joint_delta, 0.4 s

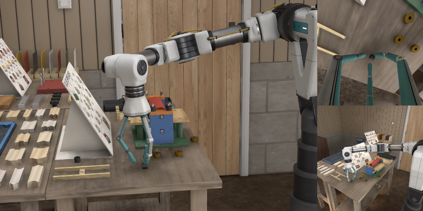R joints 80 8 -81 57 -102 91 52, 607 70 34, -6 0 -100, -100 6 6, 34, tips 0 -24 199, 20 12 199, -21 11 199. Torso joints 331. Base. Camera 754 1628 588, -13 -96 -24, -99 14 -2

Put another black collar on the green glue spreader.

R485501493496491481504499t500500500i500500500m500500500 B500500500
